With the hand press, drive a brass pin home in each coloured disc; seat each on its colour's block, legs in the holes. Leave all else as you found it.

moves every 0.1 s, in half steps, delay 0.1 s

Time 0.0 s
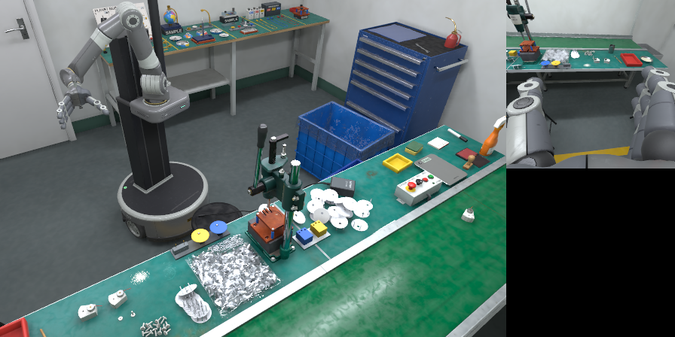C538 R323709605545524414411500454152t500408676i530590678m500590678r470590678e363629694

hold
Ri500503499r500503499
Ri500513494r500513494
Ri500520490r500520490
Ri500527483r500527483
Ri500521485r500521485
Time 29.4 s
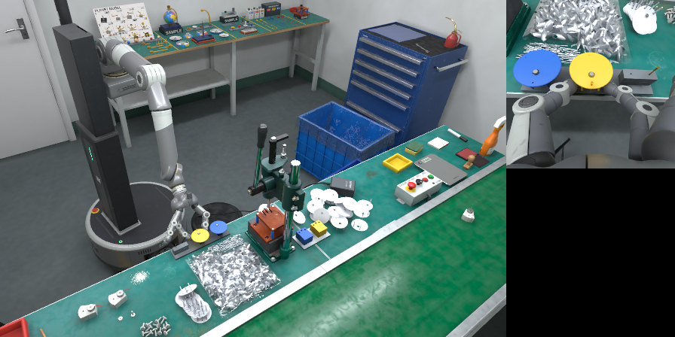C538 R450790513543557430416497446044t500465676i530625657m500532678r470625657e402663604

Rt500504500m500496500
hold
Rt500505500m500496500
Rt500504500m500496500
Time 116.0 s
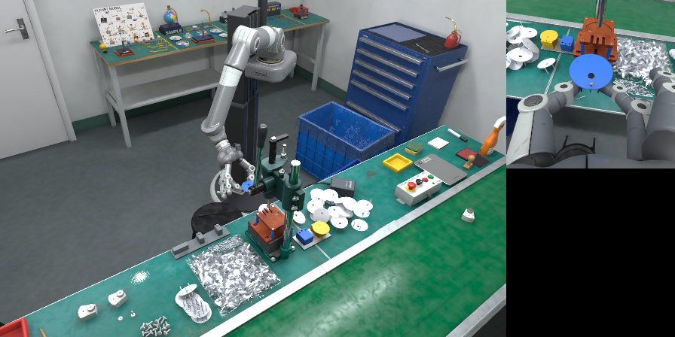C538 R498753546550558435421498438028t500472676i530600674m500524678r470600674e498635641

B531499473
B527499480
B522499483
R502498501 B517500487
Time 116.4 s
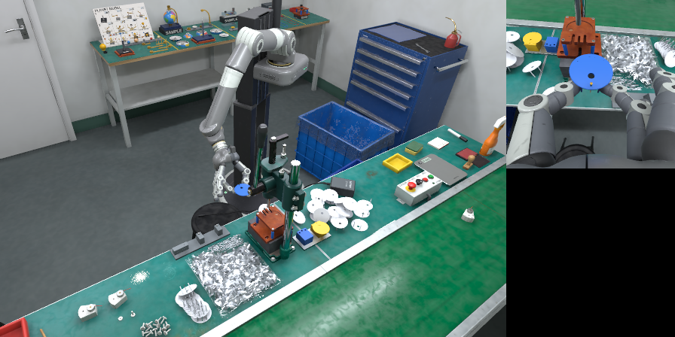C538 R491753543543558431416498446028t500472676i530600674m500524678r470600674e501635637

R501498502 B513500492
B508500494
hold
hold
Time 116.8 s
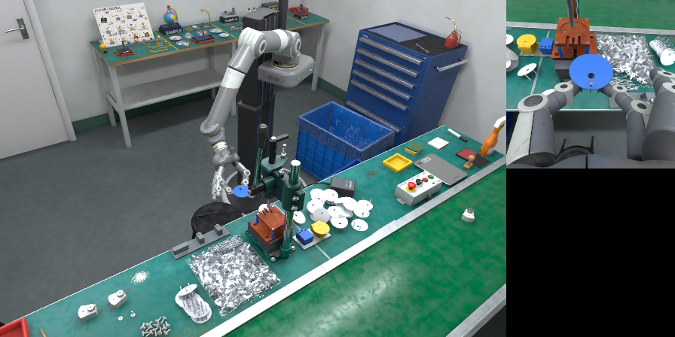C538 R492753541541558430415498448028t500472676i530600674m500524678r470600674e503635635

hold
hold
hold
hold
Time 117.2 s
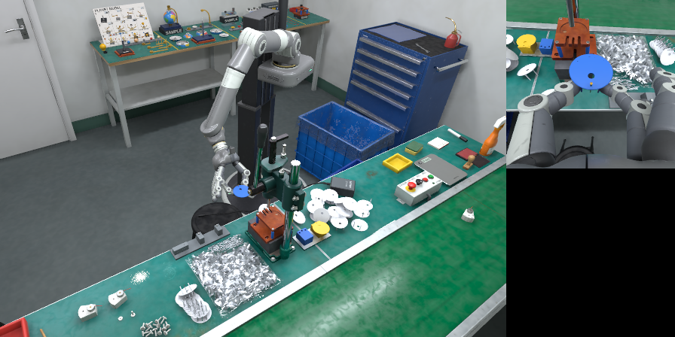C538 R491753541541558430414498448028t500472676i530600674m500524678r470600674e503635635

hold
hold
hold
R507502496
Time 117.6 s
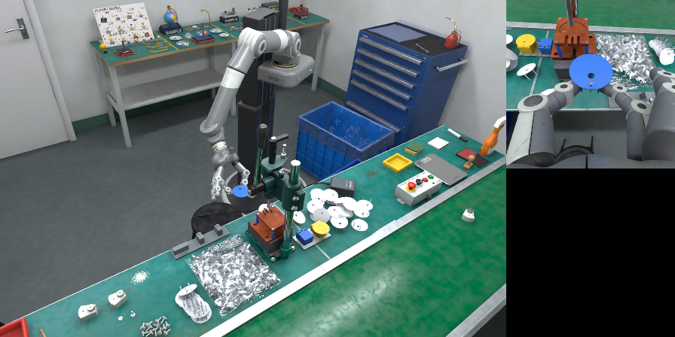C538 R491753541541558429414498448028t500472676i530600674m500524678r470600674e503635635

R518506490498498501500
R536512481498496499500
R550518473497496497500
R563520465495496497500
